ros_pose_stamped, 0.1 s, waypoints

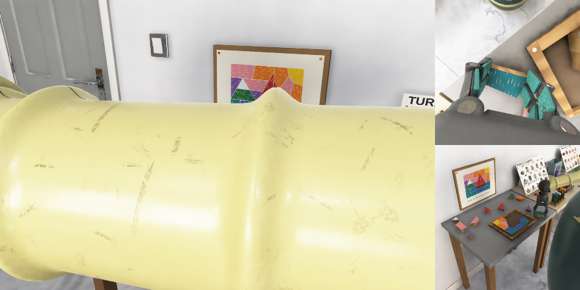R 496 -405 35, 0 1 -100, 82 57 0, 69. Base. Camera 0 -597 455, 81 45 -38, 48 -87 -1
pose: {position: {x: 0.4960, y: -0.4048, z: 0.0351}, orientation: {x: -0.463, y: -0.886, z: -0.003, w: 0.002}}
gripper: {position: 0.0685}
base: {forward: 0.0000, left: 0.0000, turn_left: 0.000}

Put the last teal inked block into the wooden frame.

pose: {position: {x: 0.5010, y: -0.3942, z: 0.0625}, orientation: {x: -0.376, y: -0.927, z: -0.004, w: 0.002}}
gripper: {position: 0.0628}
base: {forward: 0.0006, left: 0.0000, turn_left: -0.001}
